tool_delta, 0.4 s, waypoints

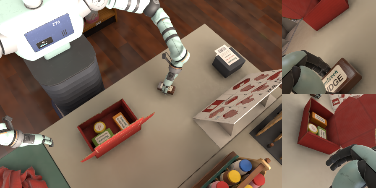R -400 982 254, 0 100 0, 100 0 2, 54, tips 13 6 104, 18 73 105, 3 73 105. L 143 1107 583, 0 100 0, 40 0 92, 39, tips 13 -13 105, 17 -64 105, 3 -64 105. Base. Camera 1123, 1 90 44, 100 -1 0

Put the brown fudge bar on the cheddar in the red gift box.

R500500500500501501501t500501501i500501500m500500500 L500501488500500500486t500491499i501507499m501505499 B500499500
